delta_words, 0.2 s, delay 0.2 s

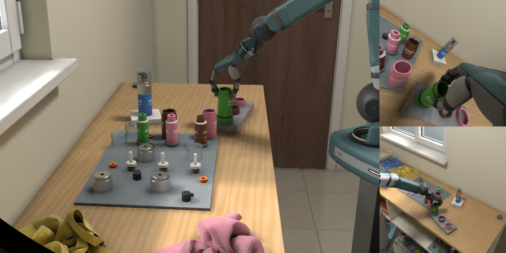R 109 491 1591, 0 100 0, -87 0 50, 38, tips 15 20 125, 24 73 125, 6 73 125. Base. Camera 1411, 0 35 94, 100 1 0

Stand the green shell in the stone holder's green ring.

R down 9 tipaway 0 close 15t501520496i499489498m500491497 B500500500
